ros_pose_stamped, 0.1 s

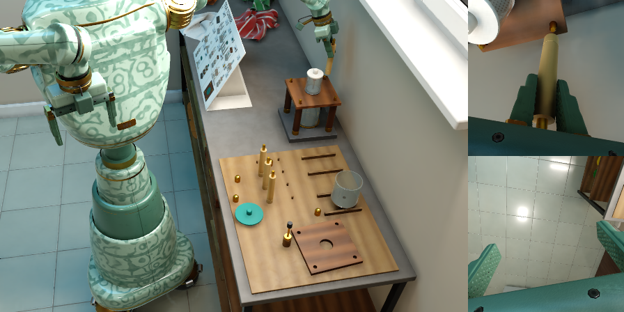R 430 -180 578, 1 0 -100, 0 100 0, 110. L 135 809 294, 31 24 -92, -62 78 0, 21. Base. Camera 1282 -357 1314, -59 39 -70, 53 85 3
right_pose: {position: {x: 0.4297, y: -0.1804, z: 0.5777}, orientation: {x: 0.000, y: 1.000, z: -0.002, w: 0.005}}
right_gripper: {position: 0.1100}
left_pose: {position: {x: 0.1346, y: 0.8085, z: 0.2936}, orientation: {x: -0.321, y: 0.926, z: 0.067, w: 0.189}}
left_gripper: {position: 0.0207}
base: {forward: 0.0000, left: 0.0000, turn_left: 0.000}

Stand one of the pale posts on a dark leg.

right_pose: {position: {x: 0.4298, y: -0.1804, z: 0.5777}, orientation: {x: 0.000, y: 1.000, z: -0.002, w: 0.005}}
left_pose: {position: {x: 0.1338, y: 0.8077, z: 0.2917}, orientation: {x: -0.321, y: 0.926, z: 0.067, w: 0.189}}
left_gripper: {position: 0.0096}
